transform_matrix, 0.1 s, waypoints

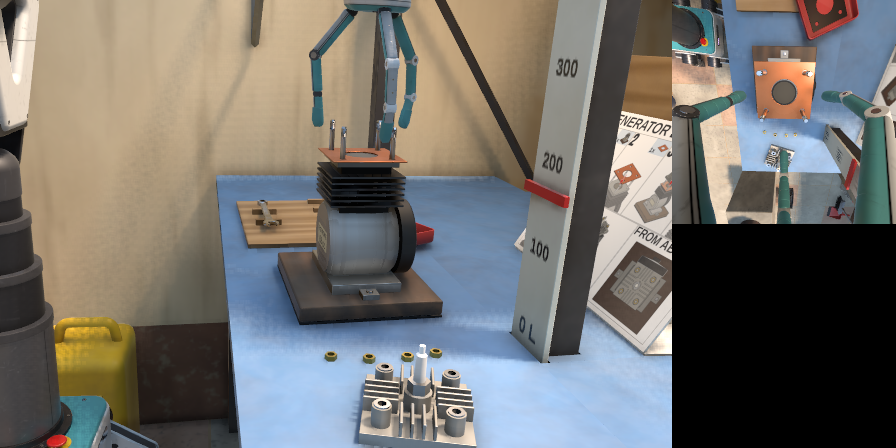R 591 -228 1015, 0 2 -100, 92 -39 -1, 128, tips 0 -71 199, 61 35 199, -61 35 200. Camera 443 -1052 1121, 13 95 -29, 99 -12 5
matrix: 0.394 0.919 -0.001 0.591 0.919 -0.394 0.018 -0.228 0.017 -0.008 -1.000 1.015; gripper: 0.128; thumb: 0.000 -0.071 0.199; index: 0.061 0.035 0.199; middle: -0.061 0.035 0.200

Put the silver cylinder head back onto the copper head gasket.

matrix: 0.394 0.919 -0.002 0.591 0.919 -0.394 0.007 -0.228 0.006 -0.004 -1.000 1.035; gripper: 0.129; index: 0.061 0.036 0.200
